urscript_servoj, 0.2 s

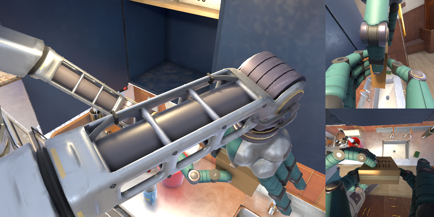R joints -17 27 10 69 -10 73 70, 748 45 133, 19 34 -92, 72 -68 -10, 114, tips 0 -73 232, 37 138 227, 0 69 235, -37 134 228. L joints 105 -24 91 132 120 59 -74, 729 78 108, 81 -57 -15, -57 -72 -39, 47, tips 0 39 231, 37 -36 234, 0 -37 234, -37 -37 234. Torso joints 439. Camera 498 -365 636, 9 80 -59, 99 -11 0
servoj([-0.2903, 0.4774, 0.1821, 1.2086, -0.1669, 1.2805, 1.2224]) # right
rq_move(111) # right
set_thumb([0.000, -0.073, 0.232]) # right
set_index([0.037, 0.138, 0.227]) # right
set_middle([0.000, 0.069, 0.235]) # right
set_ring([-0.037, 0.134, 0.228]) # right
servoj([1.8326, -0.4183, 1.5912, 2.3027, 2.0992, 1.0239, -1.2964]) # left
rq_move(195) # left
set_thumb([0.000, 0.039, 0.231]) # left
set_index([0.037, -0.036, 0.234]) # left
set_middle([0.000, -0.037, 0.234]) # left
set_ring([-0.037, -0.037, 0.234]) # left
set_torso([0.439])

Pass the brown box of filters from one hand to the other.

servoj([-0.2910, 0.4767, 0.1826, 1.2094, -0.1658, 1.2809, 1.2234]) # right
rq_move(129) # right
set_thumb([0.000, -0.061, 0.232]) # right
set_index([0.037, 0.143, 0.224]) # right
set_middle([0.000, 0.046, 0.232]) # right
set_ring([-0.037, 0.129, 0.230]) # right
servoj([1.8316, -0.4199, 1.5922, 2.3025, 2.1024, 1.0233, -1.2971]) # left
rq_move(190) # left
set_thumb([0.000, 0.040, 0.231]) # left
set_index([0.037, -0.039, 0.234]) # left
set_middle([0.000, -0.040, 0.234]) # left
set_ring([-0.037, -0.040, 0.234]) # left
